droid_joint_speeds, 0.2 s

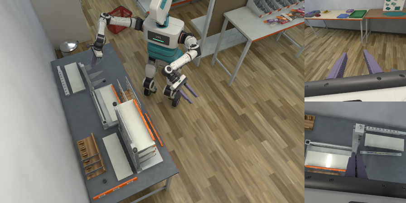R joints 123 44 -110 78 -92 90 69, 599 -380 377, 33 -28 -90, -64 -77 0, 2. L joints 120 26 -119 54 -122 100 90, 639 482 482, 21 86 -47, 97 -24 0, 54. Torso joints 330. Base. Camera 1486 590 1709, -49 -24 -84, -43 90 -1

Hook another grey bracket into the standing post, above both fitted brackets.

[-0.03, -0.01, 0.00, -0.05, -0.01, -0.02, -0.03, 1.00, 0.00, 0.00, 0.00, 0.00, 0.00, 0.00, 0.00, 0.58, 0.000, 0.000, 0.000, 0.00]
